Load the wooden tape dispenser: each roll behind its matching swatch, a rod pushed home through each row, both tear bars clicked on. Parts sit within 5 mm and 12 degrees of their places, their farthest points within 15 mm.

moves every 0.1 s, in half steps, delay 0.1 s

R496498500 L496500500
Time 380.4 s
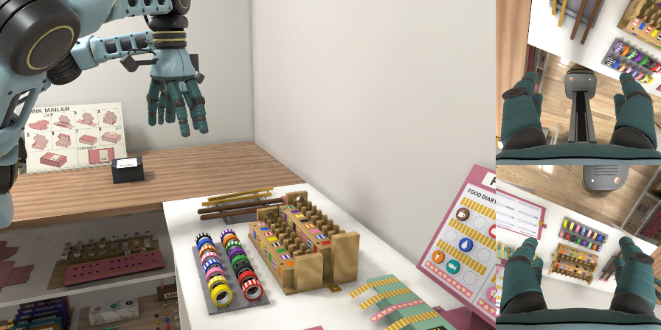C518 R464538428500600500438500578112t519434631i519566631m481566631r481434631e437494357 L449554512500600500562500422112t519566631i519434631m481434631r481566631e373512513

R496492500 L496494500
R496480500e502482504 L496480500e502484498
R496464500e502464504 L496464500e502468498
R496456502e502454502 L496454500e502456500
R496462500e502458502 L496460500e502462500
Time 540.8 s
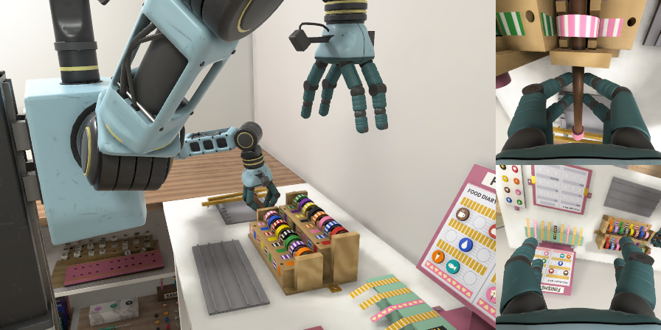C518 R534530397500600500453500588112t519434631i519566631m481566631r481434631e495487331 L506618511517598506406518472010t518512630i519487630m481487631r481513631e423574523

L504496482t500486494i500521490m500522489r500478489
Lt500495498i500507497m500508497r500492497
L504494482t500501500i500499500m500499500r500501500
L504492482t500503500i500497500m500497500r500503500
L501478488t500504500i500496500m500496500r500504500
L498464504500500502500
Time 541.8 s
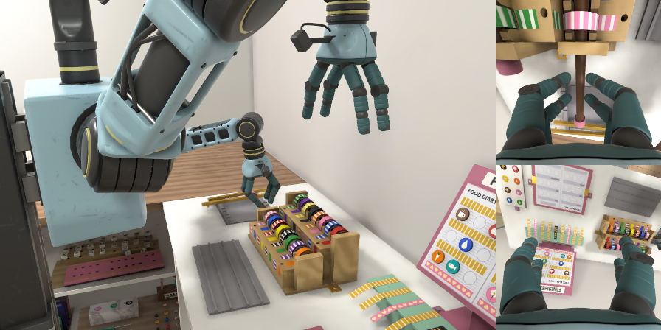C518 R534530396500600500453500588112t519434631i519566631m481566631r481434631e495487331 L505611515513599504405513472020t518518630i519482630m481481631r481518631e424571524

L462490631494498524500m500505500r500495500
L460494635t500496500i500505500
L458498631497500508500t500495500i500505500m500505500r500495500
L461498623t500495500i500505500m500505500r500495500
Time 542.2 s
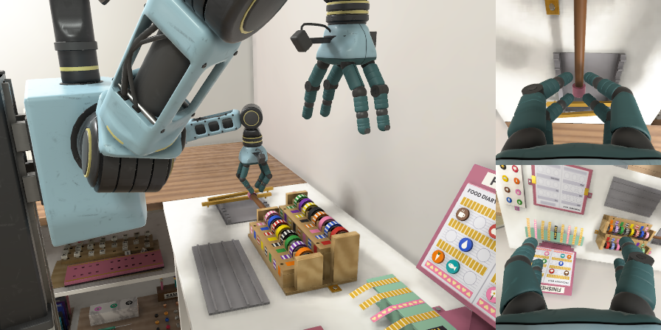C518 R534530396500600500453500588112t519434631i519566631m481566631r481434631e495487331 L500610535501600500404501471014t519515631i519485631m481486631r481514631e424566527

L467498602t500495500i500505500m500505500r500495500
L475498576t500495500i500505500m500505500r500495500
L484498545t500495500i500505500m500505500r500495500
L492498521502500500500t500495500i500505500m500505500r500495500
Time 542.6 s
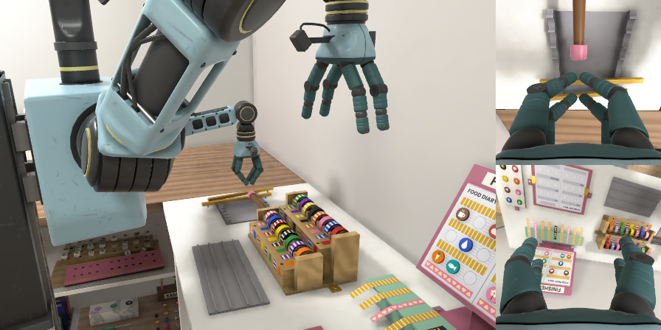C518 R534530396500600500453500588112t519434631i519566631m481566631r481434631e495487331 L495610551500600499404500471002t519509631i519491631m481491631r481509631e421563530

Lt500498499i500504499m500503499r500497499
Lt500492496i500513494m500513494r500487494
Lt500490495i500516492m500516492r500484492
Lt500496499i500506498m500506498r500494498
L498502498i500505498m500505498r500495498
L498518496t500497499r500496498
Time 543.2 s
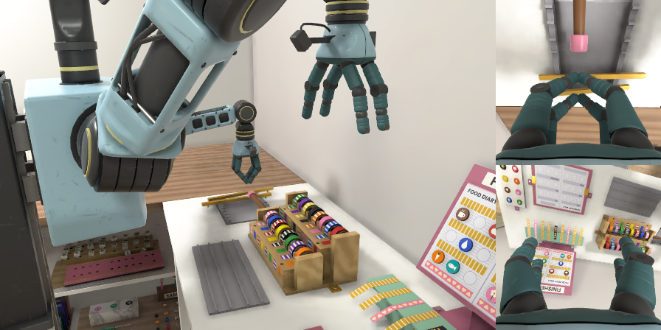C518 R534530396500600500453500588112t519434631i519566631m481566631r481434631e495487331 L494610553500600500404500471000t519505631i519494631m481494631r481506631e421562530

L499534492t500497499i500505498m500505498
L501546484
L504548476
L507534466t500498499m500504498
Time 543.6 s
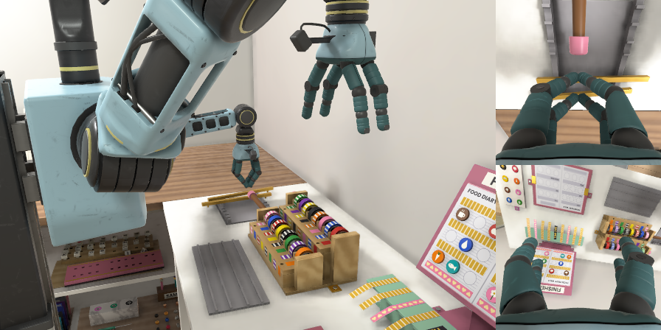C518 R534530396500600500453500588112t519434631i519566631m481566631r481434631e495487331 L494614552500600500404500471000t519506631i519493631m481494631r481506631e421564529

L509518461i500504498
L509506461
L509498465
L509496463t500494497i500509496m500509496r500491496
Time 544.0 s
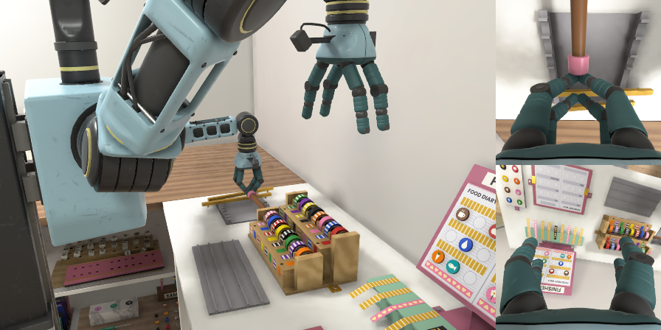C518 R534530396500600500453500588112t519434631i519566631m481566631r481434631e495487331 L496618547500600501404500471000t519506631i519493631m481494631r481506631e421566528

L514494451t501487493i500520489m500520489r500480489e510502497
L522492428t501481489i500529481m500529481r500472481
L528490408r500472481
L531492394
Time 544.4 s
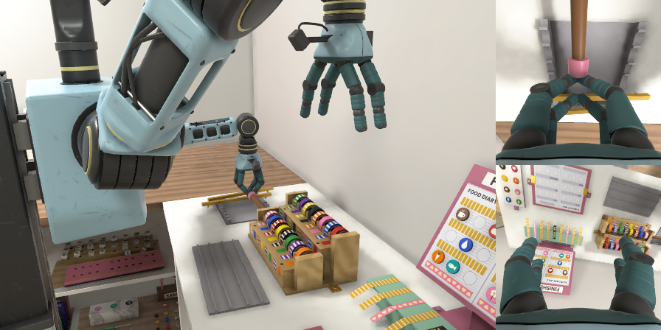C518 R534530398500600500453500588112t519434631i519566631m481566631r481434631e495487331 L496618544500600501405500470000t518505630i519494631m481495631r481505631e421567528

L532494390
L532494388
L532494388
L527494400
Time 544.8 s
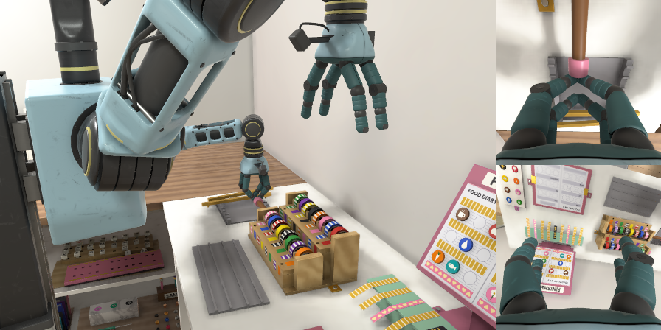C518 R534530397500600500453500588112t519434631i519566631m481566631r481434631e495487331 L501618530500600501404500470000t518504630i519494631m481495631r481505630e425569525

L523494416498502500500
L518494431
L515494443
L512494451
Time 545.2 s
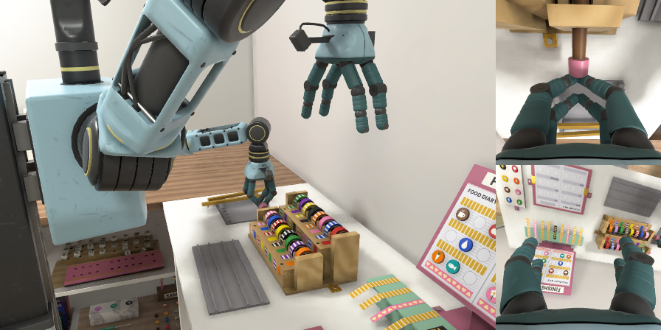C518 R534530397500600500453500588112t519434631i519566631m481566631r481434631e495487331 L504618519500600501404500470000t518504630i519494631m481495631r481505630e429571522

L512494455
L512494455
L512494457
L509494465
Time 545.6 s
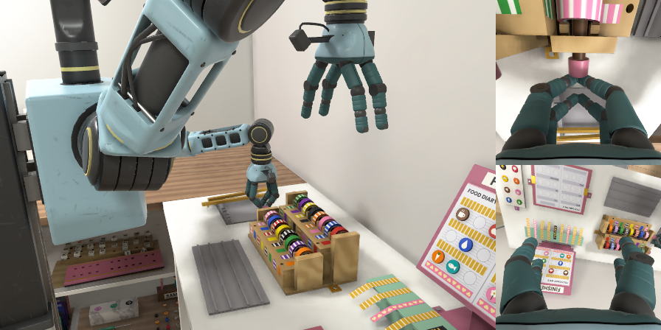C518 R534530397500600500453500588112t519434631i519566631m481566631r481434631e495487331 L506618514500600501404500471000t518504630i519494631m481495631r481505630e431572521

hold
hold
hold
hold
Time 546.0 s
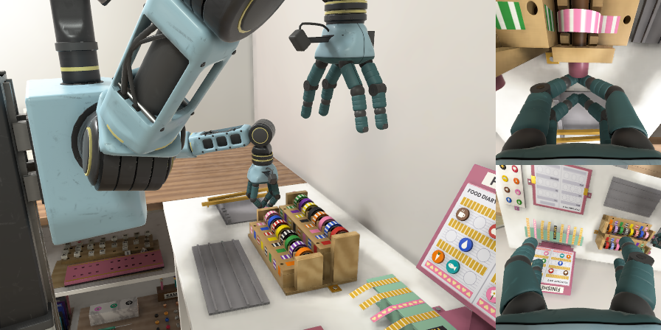C518 R534530397500600500453500588112t519434631i519566631m481566631r481434631e495487331 L506618512500600501404500470000t518504630i519494631m481495631r481505630e431572520

L500490496
L495488514m500527482r500473482
L489486535498494498500t501490494i500519488m500519488r500482489
L481486553498484496500t501504499i500501497m500501497r500500497
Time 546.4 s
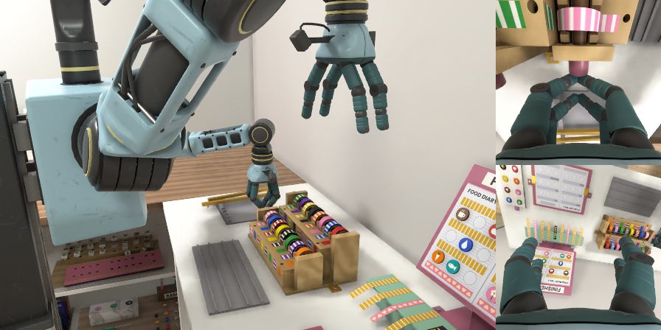C518 R534530396500600500453500588112t519434631i519566631m481566631r481434631e495487330 L506617513500600500404500471000t518504630i519494631m481495631r481505630e431572520

L479492560497470494500t500514501i500488500m500487500r500513500
L481498557495462492500t500514501i500486501m500486501r500514501
L482498551495454490500
L484496545495452490500
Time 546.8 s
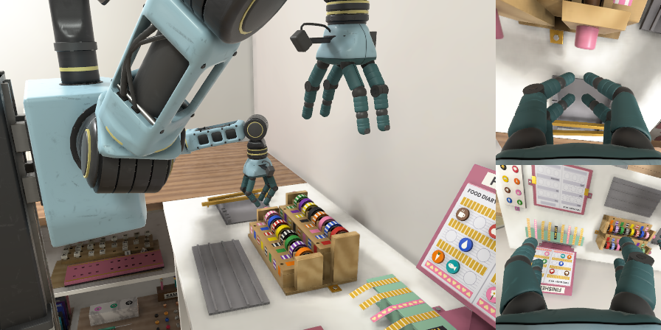C518 R534530396500600500453500588112t519434631i519566631m481566631r481434631e495487331 L504616521503600499410502457016t519517631i519485631m481485631r481515630e427571523

L484496541495450488500e467498513
L485496539495450490500
L485498539495450490500
L484496541495450490500
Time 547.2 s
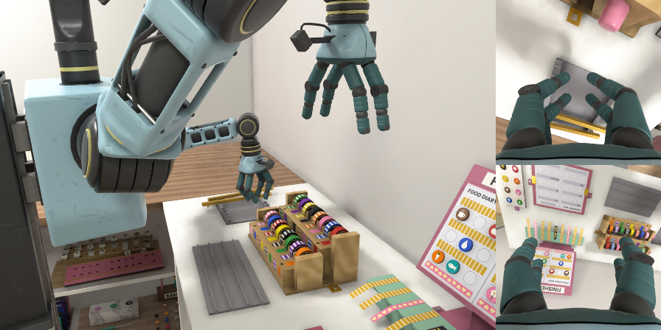C518 R534530396500600500453500588112t519434631i519566631m481566631r481434631e495487331 L501615528510600497425506434023t519519631i519481631m481481631r481519631e421571525

L484498541495452488500
L484496541495452488500
L484496541495452488500
L484496541495450490500
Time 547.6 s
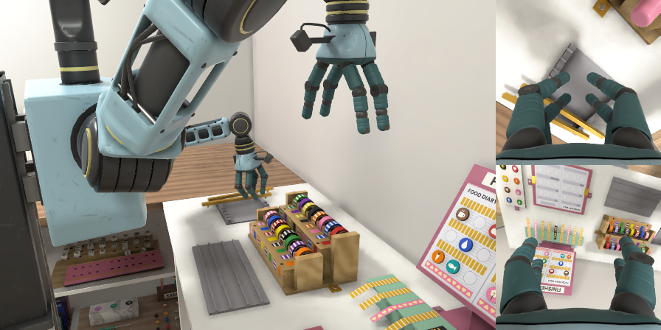C518 R534530396500600500453500588112t519434631i519566631m481566631r481434631e495487331 L499615534516599498445507417023t519519631i519481631m481481631r481519631e416572526

L484498541495450490500
L484498541495450490500
L484498541495450490500
L485496539495450490500
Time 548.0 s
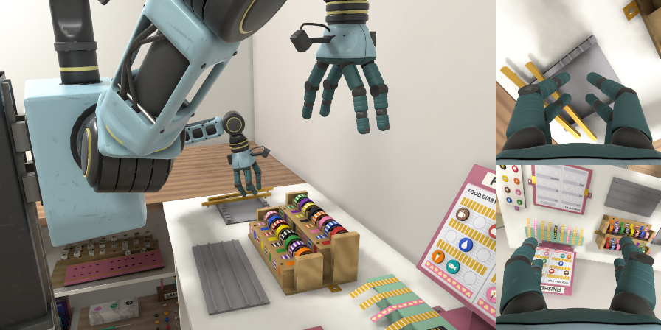C518 R534530396500600500453500588112t519434631i519566631m481566631r481434631e495487331 L497615541522597500470507405023t519519631i519481631m481481631r481519631e411572527

L487496539495452490500
L485496539495452490500
L487496539495452490500
L485496539495450490500
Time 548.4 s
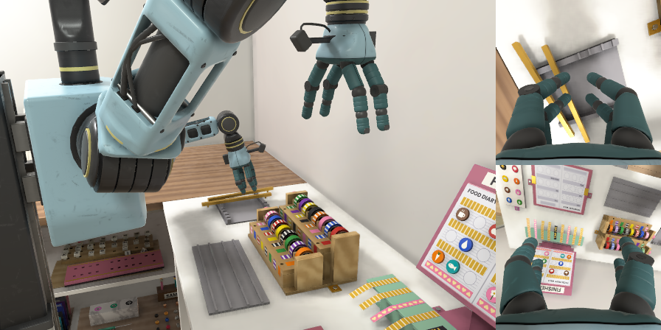C518 R534530396500600500453500588112t519434631i519566631m481566631r481434631e495487331 L496614548527596504497505400023t519519631i519481631m481481631r481519631e407572527

L487496537497452490500
L487498535497456490500
L489498529497464492500
L490498521499472494500e490498503
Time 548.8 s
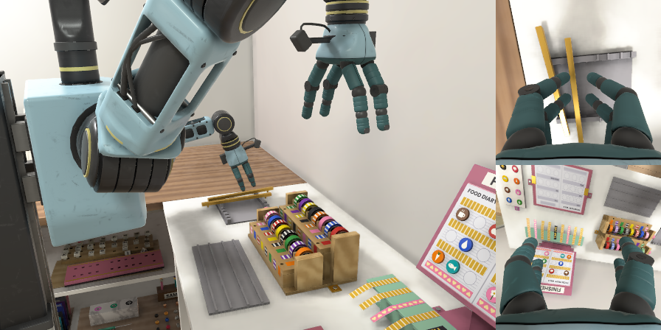C518 R534530396500600500453500588112t519434631i519566631m481566631r481434631e495487331 L494614554531595509522502402023t519519631i519481631m481481631r481519631e404573526

hold
L495498506500492498500
hold
hold
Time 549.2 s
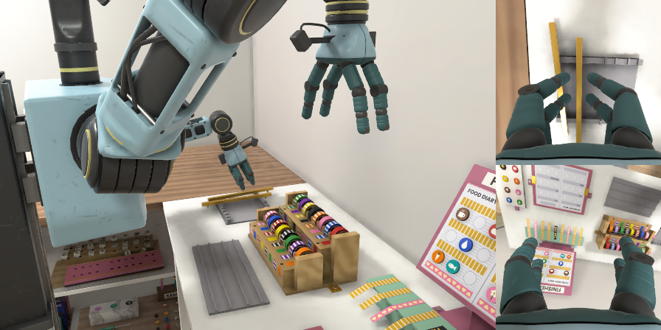C518 R534530396500600500453500588112t519434631i519566631m481566631r481434631e495487331 L493614556532594511531500405023t519519631i519481631m481481631r481519631e403573527

hold
L496502496497500506500
L490508495497500512500
L485516493492500523500
L477526490489500533500
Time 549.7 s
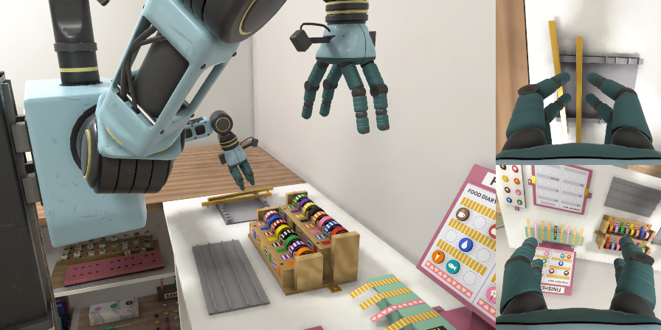C518 R534530396500600500453500588112t519434631i519566631m481566631r481434631e495487331 L493614556530595510532500405023t519519631i519481631m481481631r481519631e404573527

L473530488487500539500
L471530487486500541500
L475530488489500535500
L481530490492500527500
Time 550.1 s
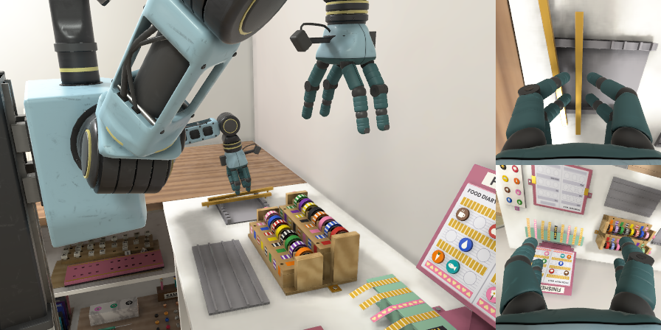C518 R534530396500600500453500588112t519434631i519566631m481566631r481434631e495487331 L489619554512599504532500405023t519519631i519481631m481481631r481519631e410572527

L488532495
L494532497t500496500i500505500m500505500r500495500
L496526498
L498516498t500496500i500505500m500505500r500495500
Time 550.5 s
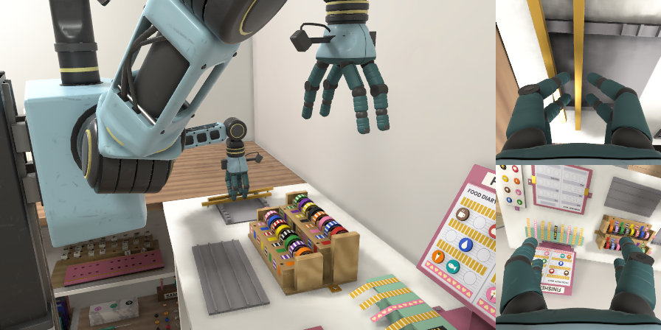C518 R534530396500600500453500588112t519434631i519566631m481566631r481434631e495487331 L486624553500600500532500405022t519519631i519481631m481481631r481519631e414573526

L498508498t500496500i500505500m500505500r500495500
Lt500496500i500505500m500505500r500495500
Lt500496500i500505500m500505500r500495500
Lt500498500i500501500m500501500r500500499
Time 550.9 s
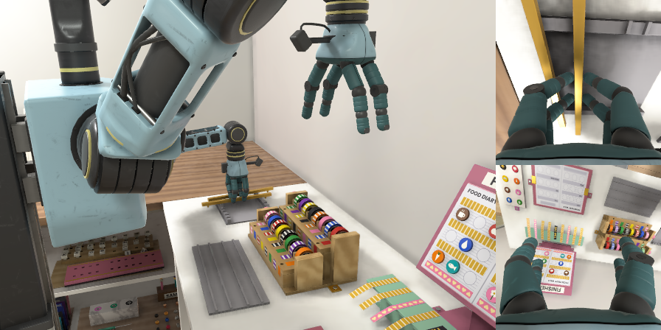C518 R534530396500600500453500588112t519434631i519566631m481566631r481434631e495487331 L486626553500600500532500405011t519514631i519487631m481487631r481513631e414574525

Lt500495498i500509496m500510496r500490496
L498500500t500489494i500519490m500519490r500481490
Lt500484492i500525486m500526485r500474486
hold
L498488500m500524487
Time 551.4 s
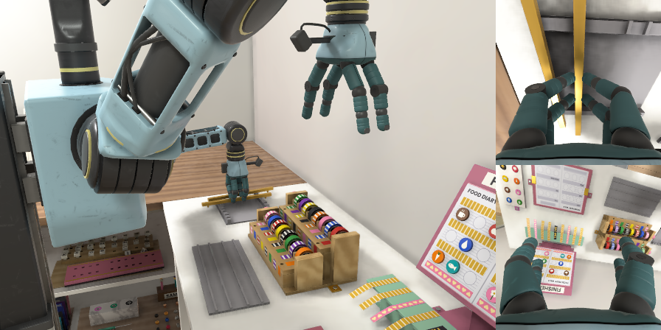C518 R534530396500600500453500588112t519434631i519566631m481566631r481434631e495487331 L486627553500600500532500405006t519512630i519489630m481489631r481512631e414574525

L498472498
L500446496
L503424488500504500500
L508416479500516500500
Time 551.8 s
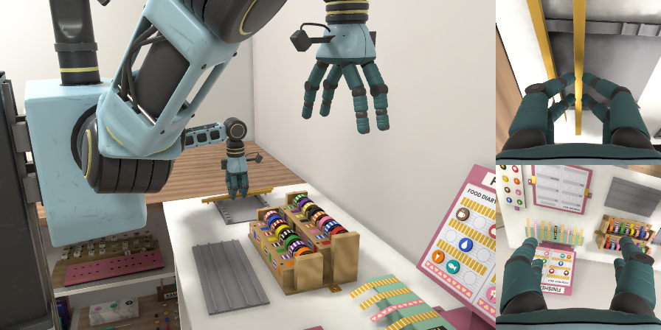C518 R534530396500600500453500588112t519434631i519566631m481566631r481434631e495487331 L486622553500600500532500405006t519512630i519489630m481489631r481512631e414573526

L513424467500530500500
L518440457500540500500
L522452452500546502500
L525458448500550502500
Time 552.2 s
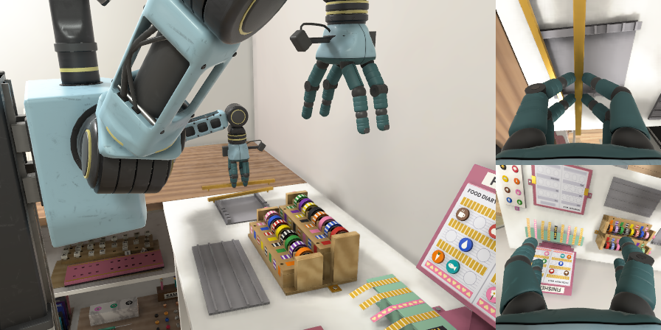C518 R534530396500600500453500588112t519434631i519566631m481566631r481434631e495487331 L488611548501600500517500401006t519512630i519489630m481489631r481512631e415570527

L525460446500550500500e524482504
L525460446500550500500e519474508
L525460446500550500500e519468512
L525462446498550500500e523466512
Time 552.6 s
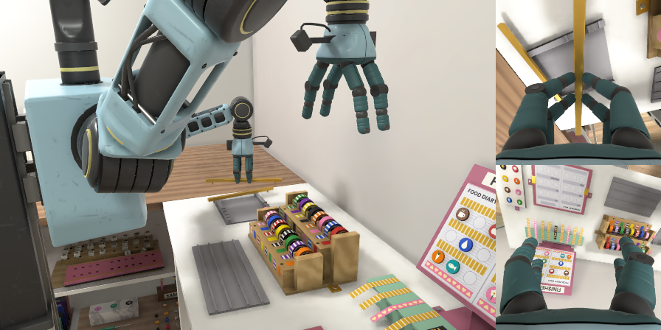C518 R534530396500600500453500588112t519434631i519566631m481566631r481434631e495487331 L493605540500600501490501401006t519512630i519489630m481489631r481512631e418568528

L525462446498552500500e523466510
L525464444498550500500e525466508
L525466444498550500500e528470504
L530470432500550500500e538472499
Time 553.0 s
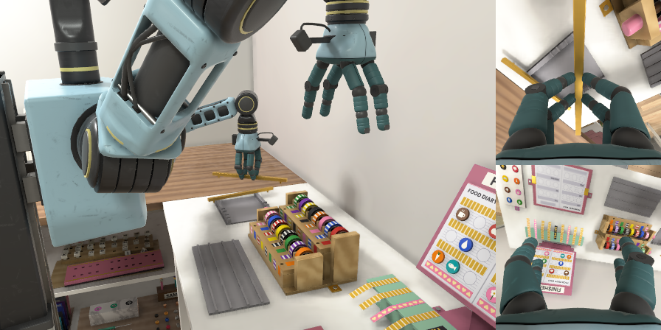C518 R534530396500600500453500588112t519434631i519566631m481566631r481434631e495487331 L497599532500600501463500407006t519512630i519489630m481489631r481512631e422563530

L540474415500550500500e549474492
L551480396500550500500e562474485
L559486381498550500500e572476476
L561492373498550500500e579486465
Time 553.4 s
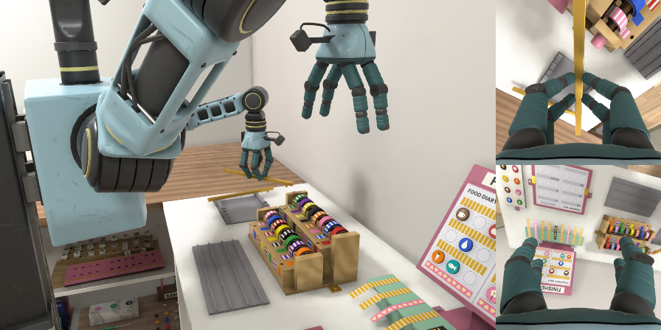C518 R534530396500600500453500588112t519434631i519566631m481566631r481434631e495487331 L504596519500600501439500421006t519512630i519489630m481489631r481512631e428558529

L562496369498550500500e582492455
L564498369500550500500
L564498369500550498500
L564498369500550498500
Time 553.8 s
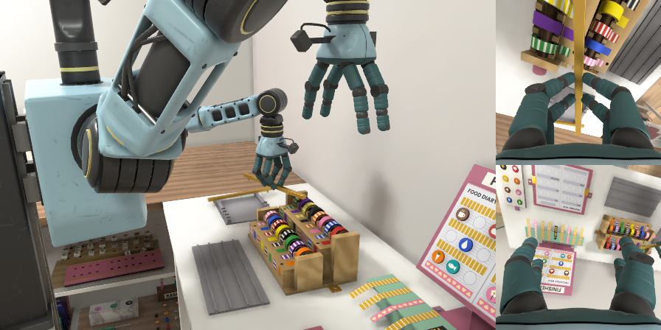C518 R534530396500600500453500588112t519434631i519566631m481566631r481434631e495487331 L514595498499600500420500440006t519512630i519489630m481489631r481512631e441557523

L564498369498550498500
L557510377498546500500
L547530394500538500500
L535546421500526498500
